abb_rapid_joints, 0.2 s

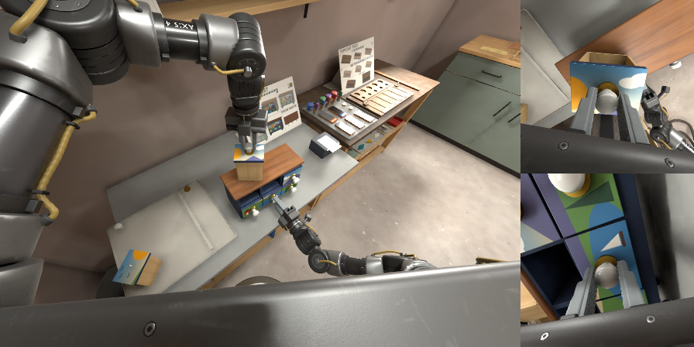R joints 13 26 -79 79 48 10 132, 484 -101 90, 87 49 0, -5 9 -99, 26. L joints 111 -4 -112 80 -71 25 161, 541 -2 383, 0 0 -100, -22 -98 0, 26. Torso joints 909. Base. Camera 124 -7 795, 59 -5 -81, -8 -100 0
T_ROB_R: MoveAbsJ [12.6,25.7,-78.6,79.1,47.7,9.7,132.3], vmax, fine, tool0;
T_ROB_R: g_MoveTo 26.3;
T_ROB_L: MoveAbsJ [111.2,-3.8,-111.9,80.1,-70.5,24.6,161.3], vmax, fine, tool0;
T_ROB_L: g_MoveTo 26.3;
Set_torso [908.6];
Set_base [0.0,0.0,0.0];

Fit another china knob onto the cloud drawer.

T_ROB_R: MoveAbsJ [12.5,25.6,-78.4,78.9,47.8,10.1,132.8], vmax, fine, tool0;
T_ROB_R: g_MoveTo 0.0;
T_ROB_L: MoveAbsJ [110.1,-4.2,-112.1,79.5,-70.7,23.8,163.1], vmax, fine, tool0;
T_ROB_L: g_MoveTo 0.0;
